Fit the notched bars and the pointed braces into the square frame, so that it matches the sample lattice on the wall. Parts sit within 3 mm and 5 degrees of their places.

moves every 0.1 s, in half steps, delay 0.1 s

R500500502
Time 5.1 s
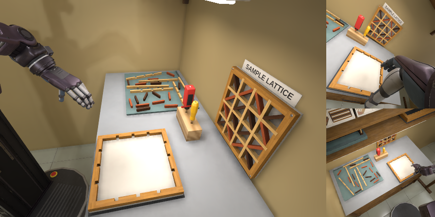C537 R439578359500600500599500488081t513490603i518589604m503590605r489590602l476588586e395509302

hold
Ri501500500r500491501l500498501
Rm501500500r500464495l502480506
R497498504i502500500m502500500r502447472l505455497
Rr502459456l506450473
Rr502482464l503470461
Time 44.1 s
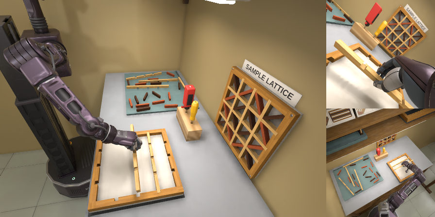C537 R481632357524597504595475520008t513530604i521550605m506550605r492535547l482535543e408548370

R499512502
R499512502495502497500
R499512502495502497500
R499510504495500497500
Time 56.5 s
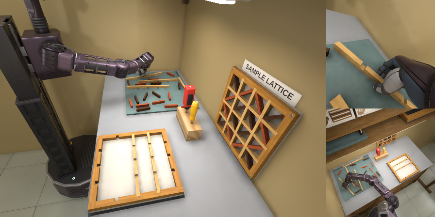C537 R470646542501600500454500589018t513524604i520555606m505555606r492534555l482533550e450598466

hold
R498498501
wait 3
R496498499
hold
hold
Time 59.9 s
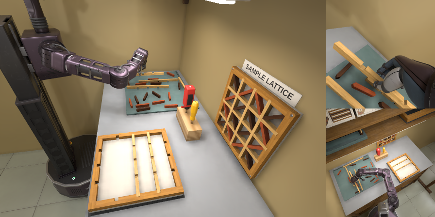C537 R469628512501600505482496598007t512528605i520548606m505548605r491535547l482535543e456591425

R494498383504532501500
R494500383504532501500
R495500385502532501500
R493500386502532501500
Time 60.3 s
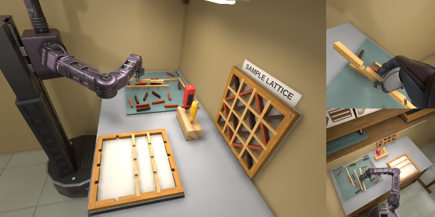C537 R469627489502600507504492600007t512528605i520548606m505548605r491535547l482535543e447588400

R493500386504532499500
R493500386504532499500
R493500388504532499500
R495498387502532499500
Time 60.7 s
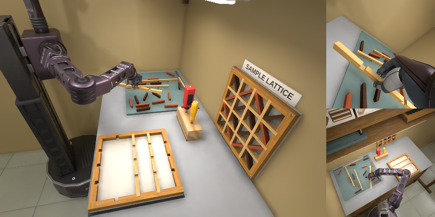C537 R467627466504599510526490596007t512528605i520548606m505548605r491535547l482535543e432581380

R495498387502532499500
R495500387504532499500e408442453
R493502388504532499500e411450465
R493500388504532499500e411456471
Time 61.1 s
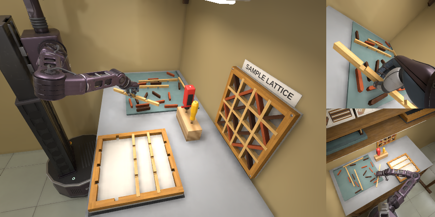C537 R467627443507599511547487587007t512528605i520548606m505548605r491535547l482535543e414568368

R493498388501532498500e415462478
R495500387501532498500e420478483
R495500387501532498500e423492486
R496500389503532497500e424502488
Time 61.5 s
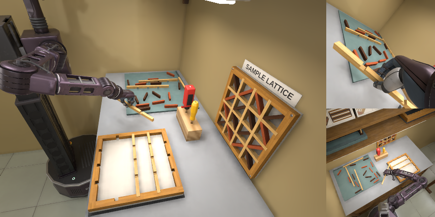C537 R466627420511599511565484575007t512528605i520548606m505548605r491535547l482535543e397561363

R495500387501534498500e427508492
R495500387501534498500
R496500389501532498500
R496500389501532496500
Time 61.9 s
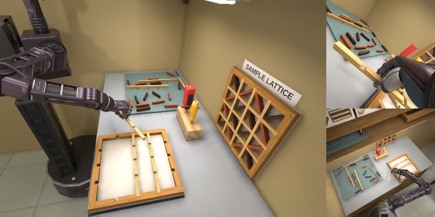C537 R465627397515598511579481558007t512528605i520548606m505548605r491535547l482535543e382562361

R496500389501532496500
R496502389501532496500e465530500
R497502393501532496500e471530500
R496504397499530498500e484526500
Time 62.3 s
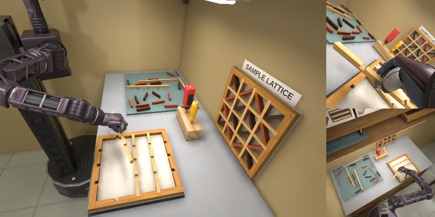C537 R464627377520598509589478541007t512528605i520548606m505548605r491535547l482535543e373567361

R496506412499526498500
R497508430499520498500
R499510459499514498500t503513496i498493497r500501500l500501500
R500516484
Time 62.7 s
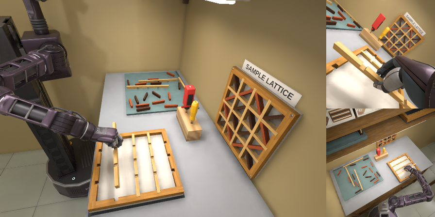C537 R463629358523597506594476524007t512528605i520548606m505548605r491535547l482535543e370571361

R502514499
hold
R501500504
hold
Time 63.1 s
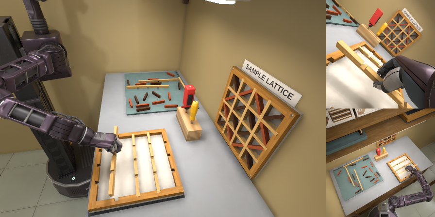C537 R463631354524597505595476519008t513528605i519548605m505548605r491536547l482536543e371573361

hold
Rt501513495m500495498
hold
R503500503
R504500505
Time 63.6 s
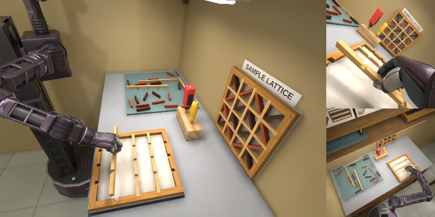C537 R463631354524597504595476519007t513528604i519548605m505548605r491536547l482536543e371573361

hold
hold
hold
R501500502
R501506504498500499500
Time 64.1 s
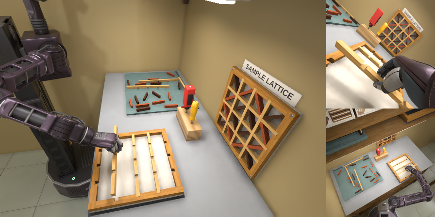C537 R464631354524597504595476520007t513528604i519548605m505548605r491536547l482536543e371573361

R501510504497500497500
R501512504497498497500
R499510504497498497500
R499510504497498497500t500512496
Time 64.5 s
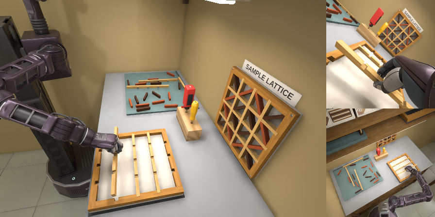C537 R464633354525597503595475520007t513528604i519548605m505548605r491536547l482536543e371574361

R501510504497500497500
R501512504497500497500
R501512504497498497500
R501512504497498497500
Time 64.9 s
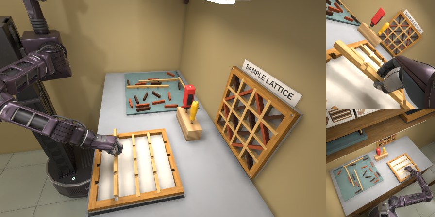C537 R464636354527596502594473521007t512528604i519548605m505549605r491536547l482536543e370576361

R501512504
R499512504
R501510502
R501510502
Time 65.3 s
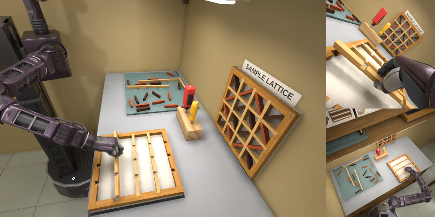C537 R464638354529596501593472522007t512528604i519548605m505549605r491536547l482536543e370579361

R501512502
R501512504
R501510504
R501510504
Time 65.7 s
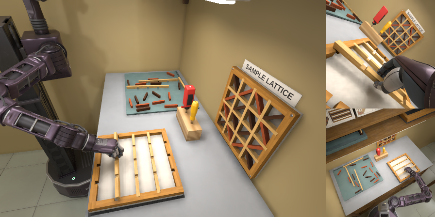C537 R464641354529596501593472522007t512528604i519548605m505549605r491536547l482536543e370580361

R501506502
R500504500
R498504499t502512497m499494497
R496504499
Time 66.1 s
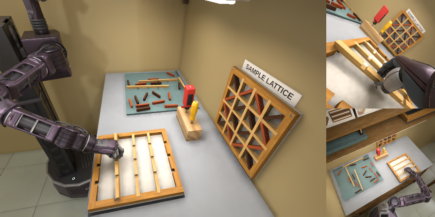C537 R464642354529596501593472522007t512529604i519548605m505549605r491536547l482536543e371581361

R496504501498500507500
R501504502496500516500
R505504503494500523500
R505506505494500524500
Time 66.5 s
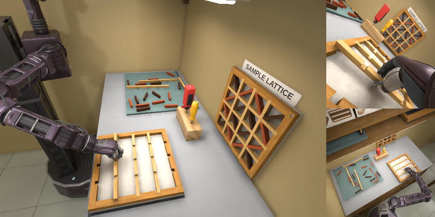C537 R463642354525597500594476523007t512529604i519549605m505549605r491536547l482536543e372578361

R505510505494500524500
R507512504494500524500e548470501
R501498502501500496500e487516499
Re468528499
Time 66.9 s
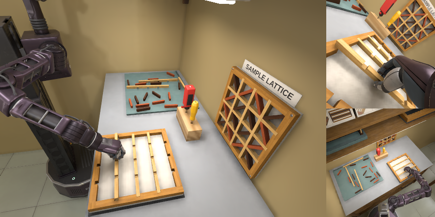C537 R464643354509599496597492523007t512528605i519548605m504548605r491536547l482536543e381569361

hold
hold
R501500504
hold
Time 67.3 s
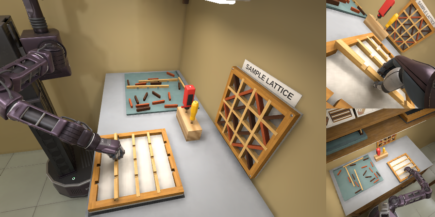C537 R464642354516599498596485523008t512528605i519548605m504548605r491536547l482536543e377572360

R499498502
R499492502
R499486502499500498500
R499480502501500496500
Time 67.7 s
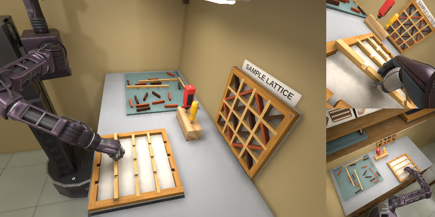C537 R464642354515599498596486523008t512528605i519548605m504548605r491536547l482536543e377572361

R499476502502500491500
R501472504503500489500
R501472504503500489500
R499472502502500491500
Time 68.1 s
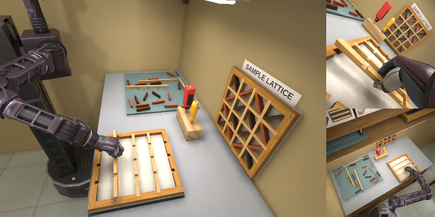C537 R464638354520598499595481523008t512528605i519548605m504548605r491536547l482536543e374572361

R499474502502500491500
R499474502502500491500
R501476504502500491500
hold
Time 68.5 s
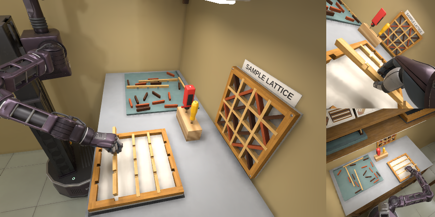C537 R464632354526596500594474523008t512528605i519548605m504548605r491536547l482536543e370573361

R501494504501500498500t501513495i500494498
hold
hold
hold
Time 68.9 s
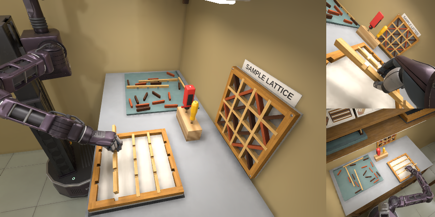C537 R464630354529596501593471522007t512528604i520548605m505548605r491536547l482536543e369573361

R499502502
R501508502498502499500
R501510504
R502512506498502499500
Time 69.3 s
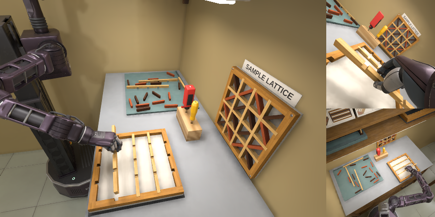C537 R464631354529596501593471522007t512528604i520548605m505548605r491536547l482536543e369574361

R501510504498502501500
R501512504498502501500
R501510504
R501512504498502499500
